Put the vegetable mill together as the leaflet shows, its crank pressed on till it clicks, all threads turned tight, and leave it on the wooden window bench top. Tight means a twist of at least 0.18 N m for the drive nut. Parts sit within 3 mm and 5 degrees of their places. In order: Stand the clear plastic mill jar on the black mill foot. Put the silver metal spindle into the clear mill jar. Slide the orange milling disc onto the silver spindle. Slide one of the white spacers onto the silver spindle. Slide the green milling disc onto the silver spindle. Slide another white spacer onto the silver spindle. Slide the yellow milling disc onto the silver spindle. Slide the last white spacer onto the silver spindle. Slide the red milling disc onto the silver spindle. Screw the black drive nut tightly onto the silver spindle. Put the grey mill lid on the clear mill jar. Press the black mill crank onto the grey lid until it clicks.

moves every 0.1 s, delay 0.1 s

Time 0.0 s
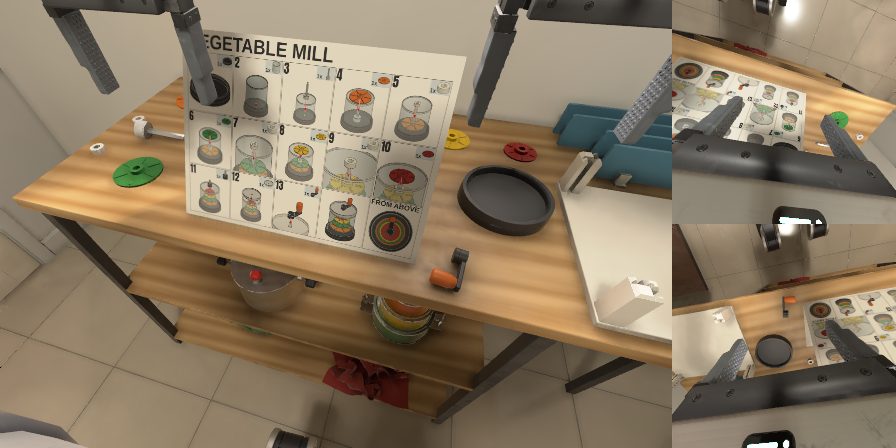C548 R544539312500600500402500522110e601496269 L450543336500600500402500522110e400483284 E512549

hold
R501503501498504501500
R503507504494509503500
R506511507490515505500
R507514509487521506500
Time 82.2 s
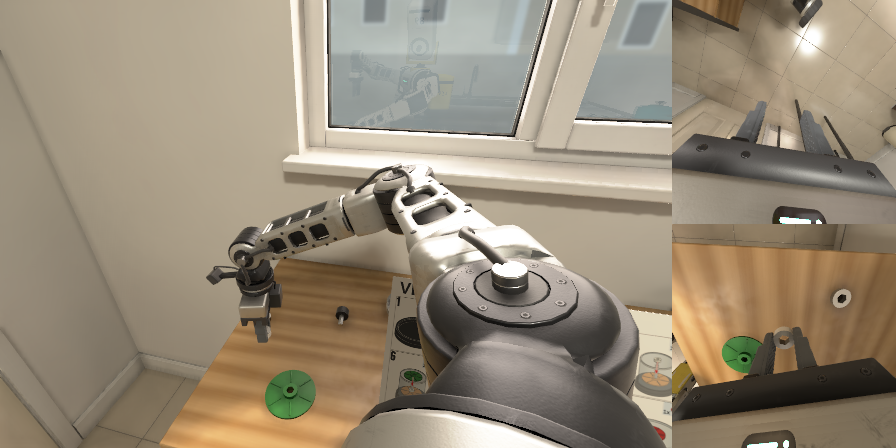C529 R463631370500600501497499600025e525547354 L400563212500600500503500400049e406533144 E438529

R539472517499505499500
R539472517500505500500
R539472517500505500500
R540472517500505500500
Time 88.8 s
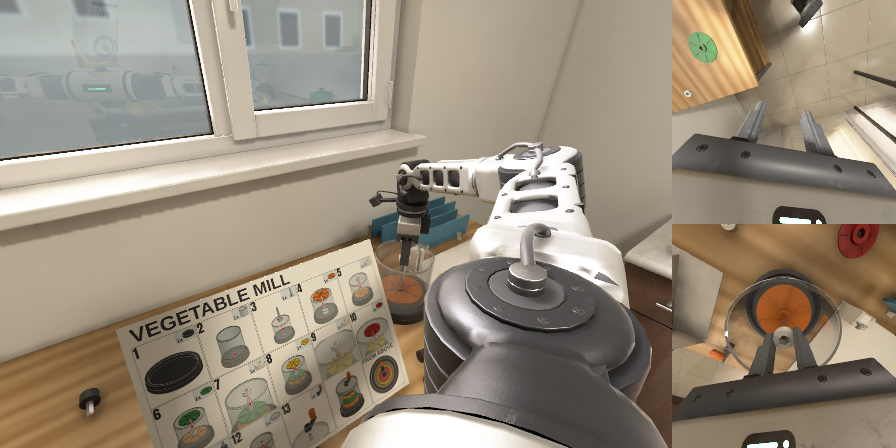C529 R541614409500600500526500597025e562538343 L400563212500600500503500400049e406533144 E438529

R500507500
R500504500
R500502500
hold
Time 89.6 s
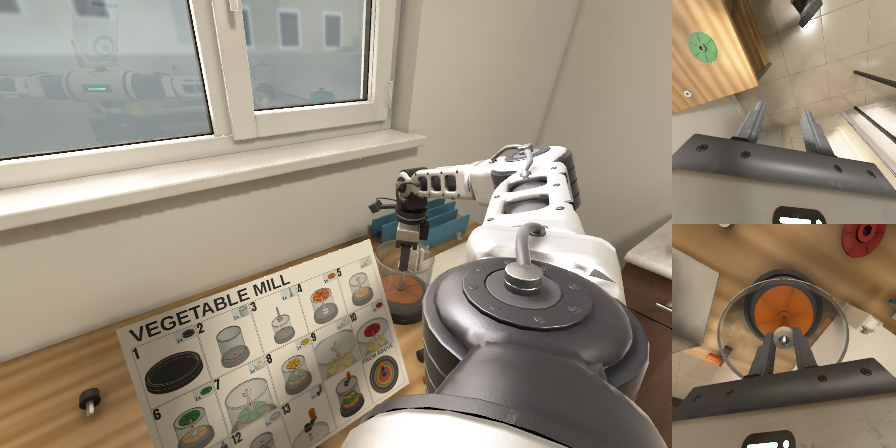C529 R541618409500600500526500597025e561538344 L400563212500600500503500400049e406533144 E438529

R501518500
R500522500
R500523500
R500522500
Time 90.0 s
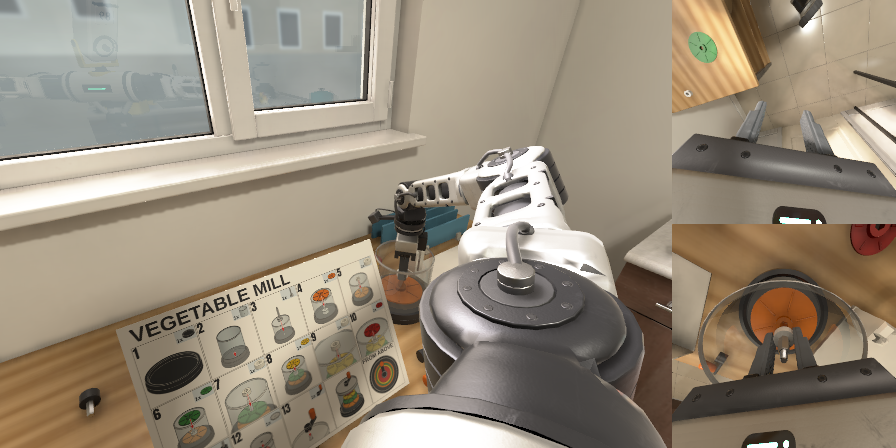C529 R541626409500600500526500597025e558539346 L400563212500600500503500400049e406533144 E438529

R501517500
R501512500
R500506500
R500503500
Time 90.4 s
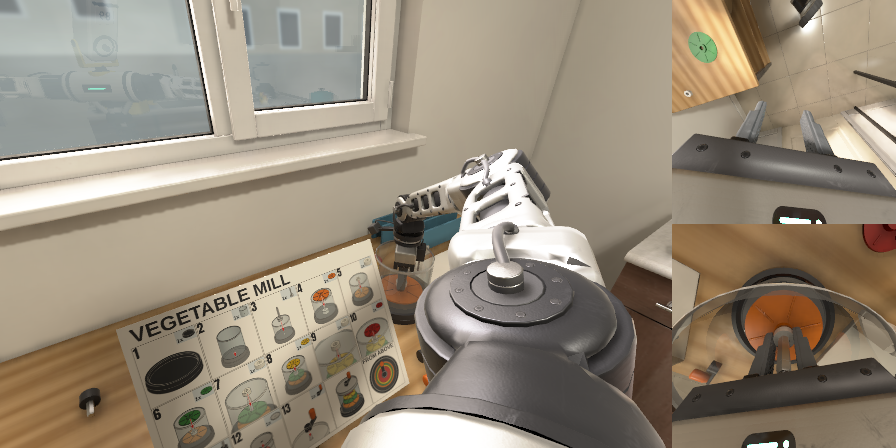C529 R541633409499600500526500597025e554541348 L400563212500600500503500400049e406533144 E438529

hold
hold
R500500500500500500513
hold
hold
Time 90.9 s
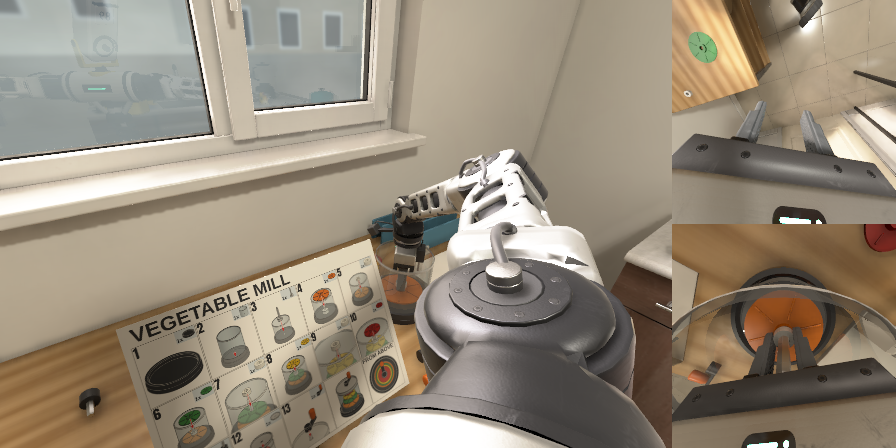C529 R541633409500600500526500597036e553541348 L400563212500600500503500400049e406533144 E438529

hold
R500498500
R500491500
R500481500
R499471500
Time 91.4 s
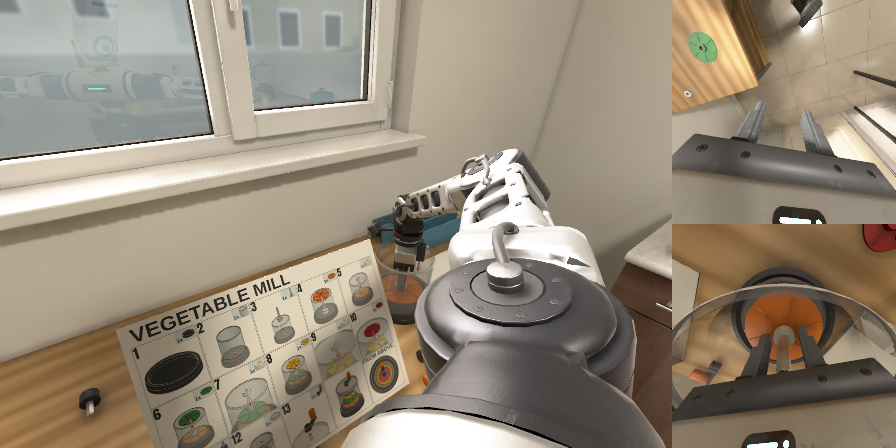C529 R541632409500600500526500597038e554540347 L400563212500600500503500400049e406533144 E438529

R500464500
R498460501e515497491
R495460502500500500503e510499493
R486466504e500500499
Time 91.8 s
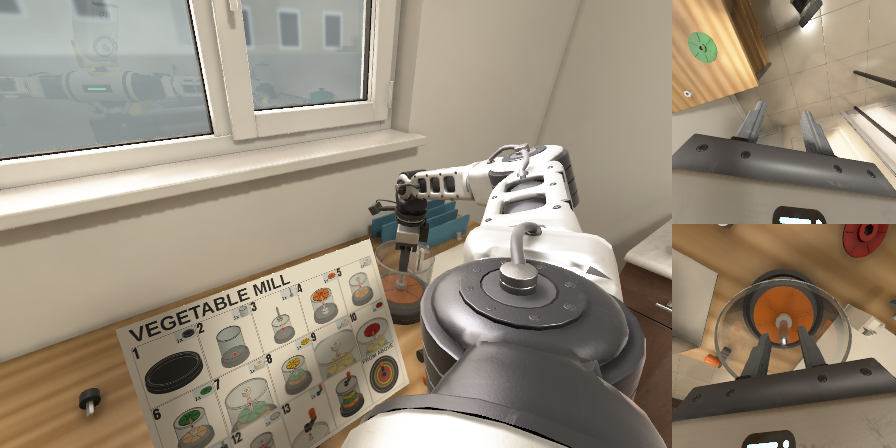C529 R540616409500600500526500597038e561538344 L400563212500600500503500400049e406533144 E438529

R475472506e491499506
R463480509500499499500e479500512
R455486512
R450489513500499500500
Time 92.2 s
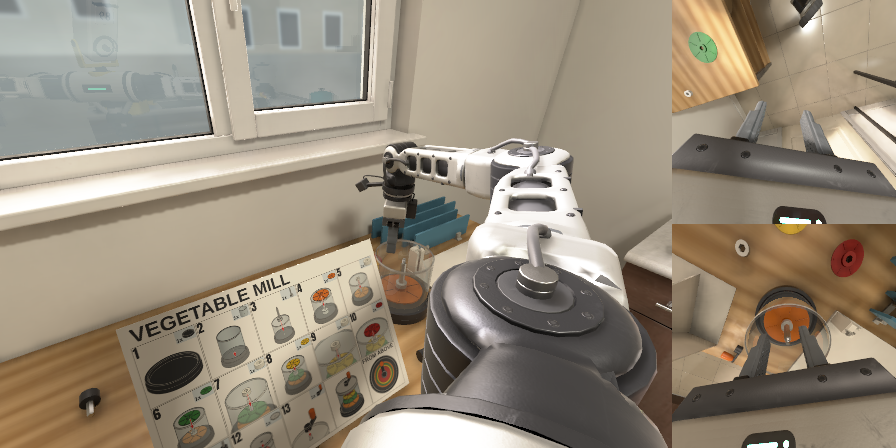C529 R530604412500600501526499597041e558538346 L400563212500600500503500400049e406533144 E438529

R449489511
R451491505500499500500
R452493498500499500500
R454495488500499500500e482496505
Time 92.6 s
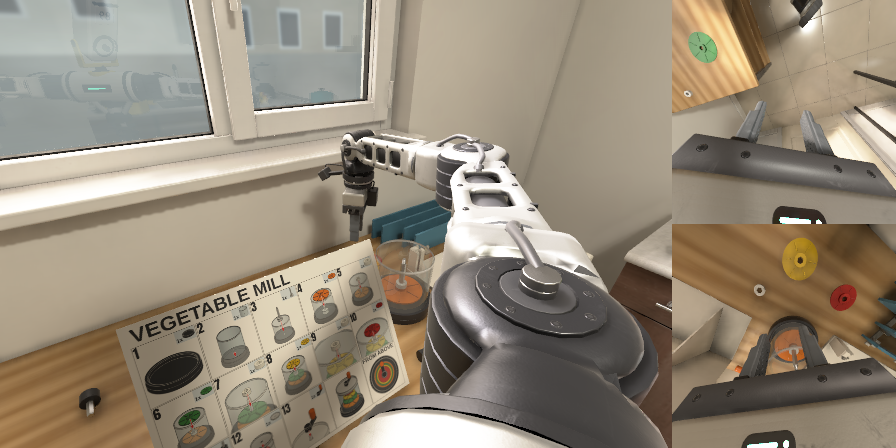C529 R511600416500600501525499597041e542538352 L400563212500600500503500400049e406533144 E438529

R456497478500499500500
R459499471500499500500
R460500467500499500500
R459500465
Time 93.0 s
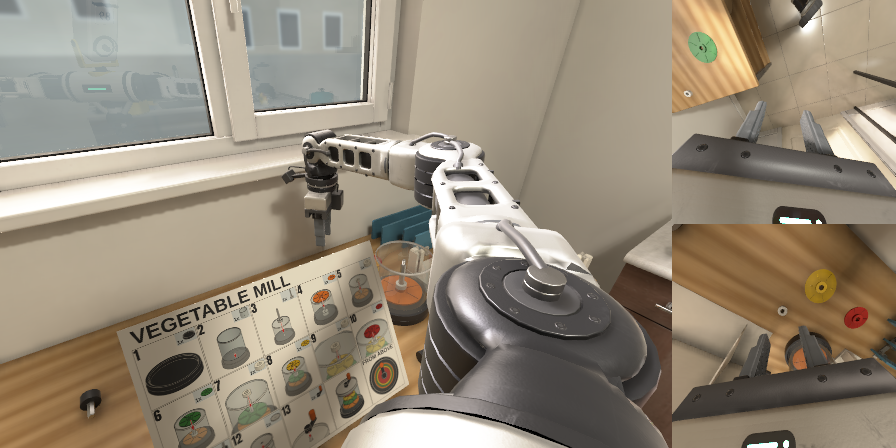C529 R489598408500600500523499597041e537538353 L400564212500600500503500400049e406533144 E438529

R459500464500499501500
R459500464
R460500465499498500500e481497502 Le501500500
R460501465e477496503
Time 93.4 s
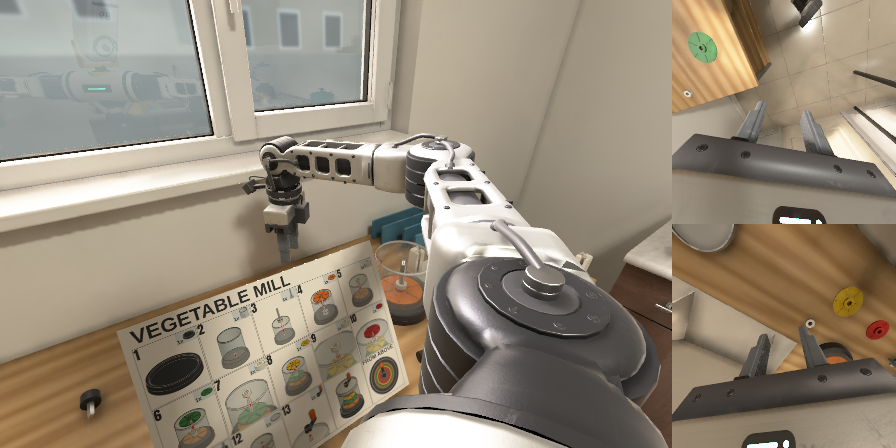C529 R471598392500600501522499598041e533538354 L400564212500600500503500400049e406533144 E438529

R459499465 Le499503501
R459500464500499500500
R459500465
R459500465
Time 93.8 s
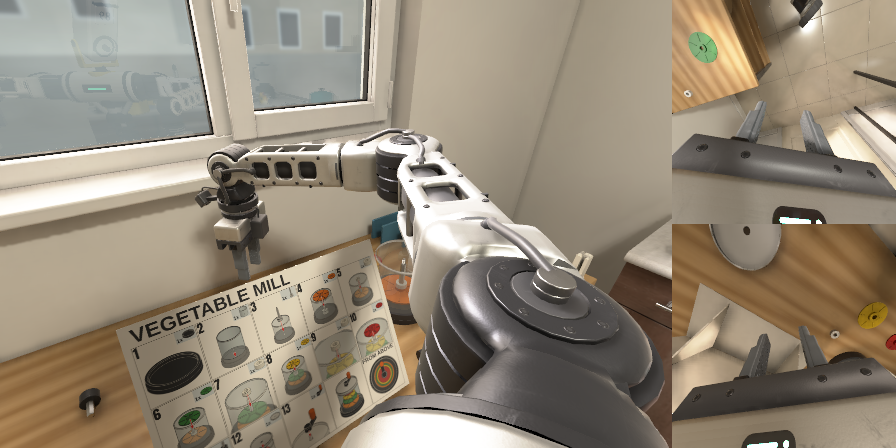C529 R453598377500600500520499598041e522536355 L400563212500600500503500400049e406533144 E438529

R459500465500499500500
R459500465
R459500465499499501500
R460500465499499501500
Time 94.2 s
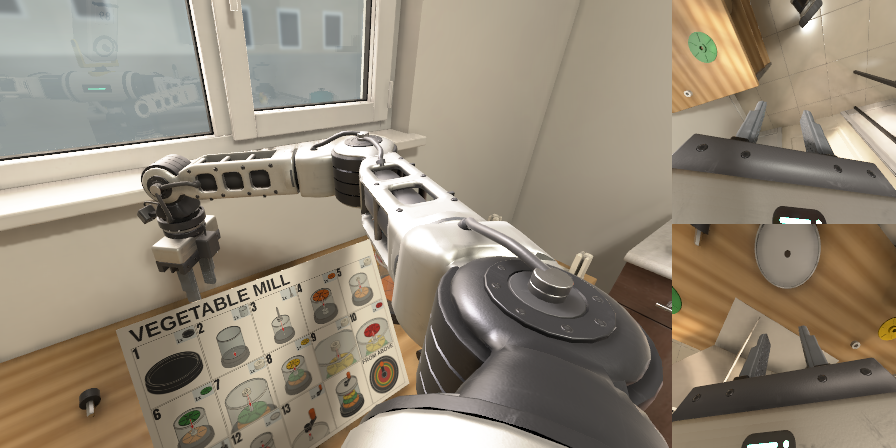C529 R438598363501600501519499598041e507537353 L400563212500600500503500400049e406533144 E438529

R460500465500499500500e462497485
R459500465500499500500
R459500465
R460501465500499500500
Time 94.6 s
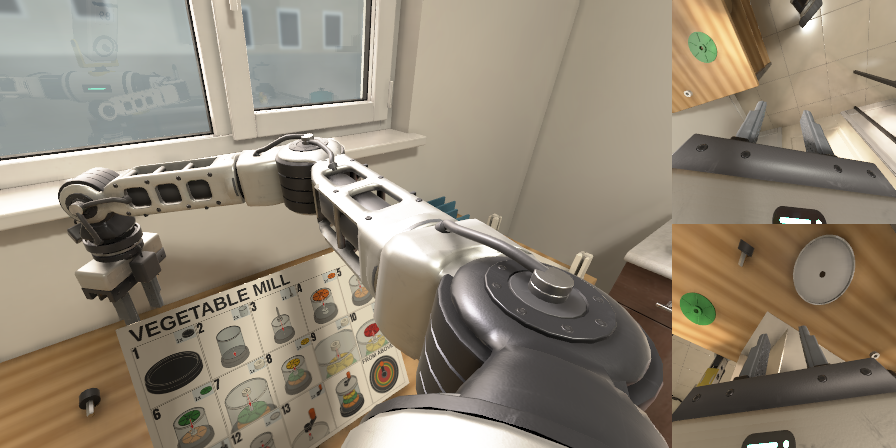C529 R420598348501600500517500598041e489536347 L400563212500600500503500400049e406533144 E438529

R461501464500498501500
R467506463
R475510466
R487508480
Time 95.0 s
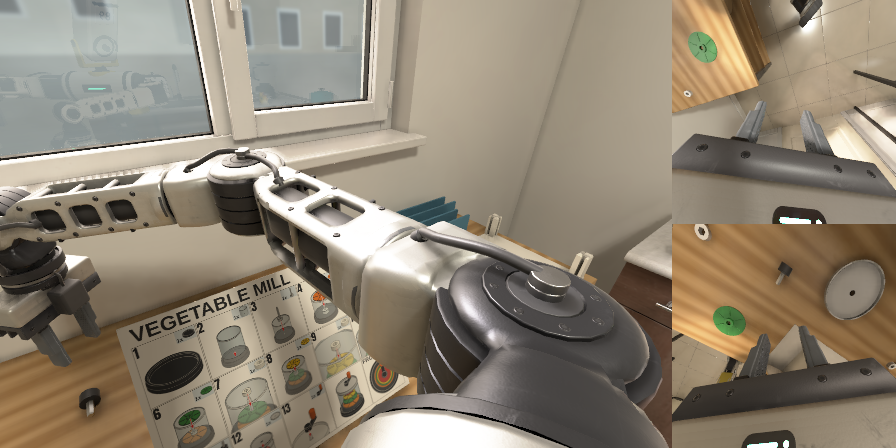C529 R403598332500600500515500599041e473538336 L400563212500600500503500400049e406533144 E438529

R496503494
R500500500
R500500500500499500500
hold
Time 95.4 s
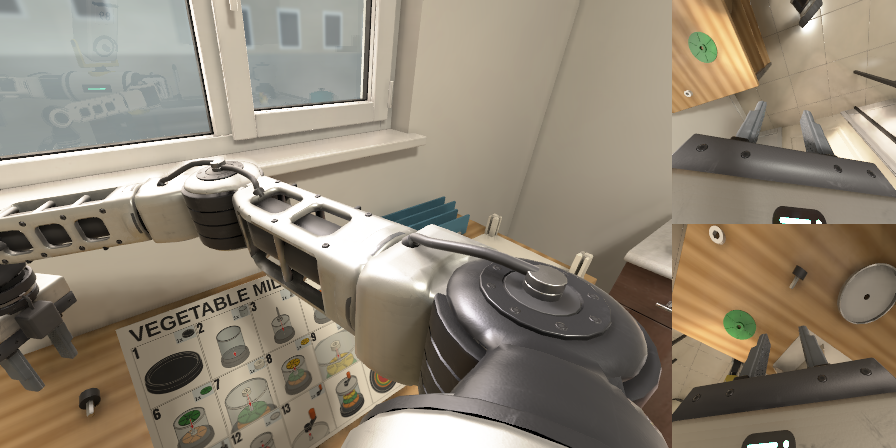C529 R398601325500600500515500599041e469539332 L400563212500600500503500400049e406533144 E438529

hold
R499512484
R498525467
R500533459500499500500
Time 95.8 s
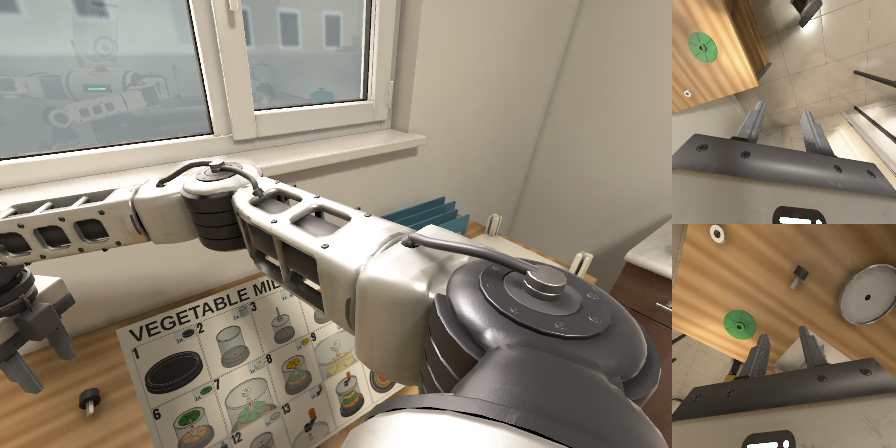C529 R397603322500600500515500599041e468540332 L400563212500600500503500400049e406533144 E438529

R503534459
R505536459500499500500
R505535460500499500500
R504532463500499500500
